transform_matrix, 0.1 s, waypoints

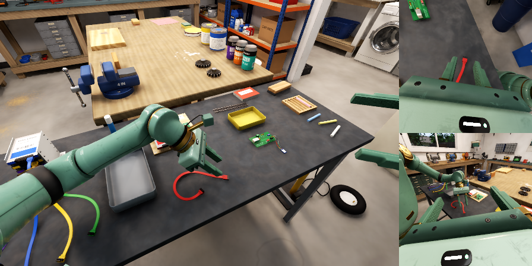R 472 -155 285, 3 100 -7, 97 -1 25, 110. L 469 88 60, 18 -67 -72, -97 -26 -1, 38. Camera 155 28 491, 68 25 -69, 34 -94 0
right matrix: -0.252 0.967 0.025 0.472 0.074 -0.007 0.997 -0.155 0.965 0.253 -0.070 0.285; gripper: 0.110
left matrix: 0.183 -0.966 0.184 0.469 -0.699 -0.260 -0.667 0.088 0.692 -0.007 -0.722 0.060; gripper: 0.038

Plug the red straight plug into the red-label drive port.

right matrix: -0.253 0.967 0.025 0.472 0.073 -0.007 0.997 -0.155 0.965 0.254 -0.069 0.285
left matrix: 0.186 -0.968 0.168 0.472 -0.718 -0.251 -0.649 0.074 0.670 0.000 -0.742 0.038
